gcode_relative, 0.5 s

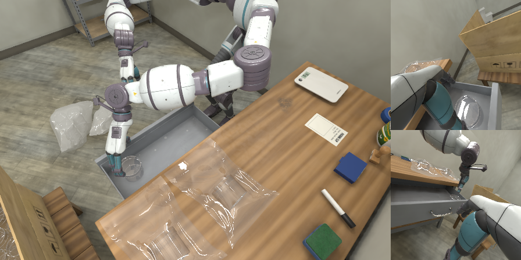R 712 8 798, 2 29 -96, 73 65 21, 119, tips 21 -14 152, 30 130 154, 6 130 155. L 951 288 808, 0 0 -100, -72 -70 1, 119, tips 22 13 152, 29 -130 153, 6 -130 154. Camera 1011 771 1544, -39 -43 -81, -75 67 1

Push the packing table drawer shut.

T1 G91 G1 X-3.5 Y36.3 Z-105.6 A2.3 B-1.0 C5.4 S119.0
T2 G91 G1 X0.8 Y-1.1 Z85.5
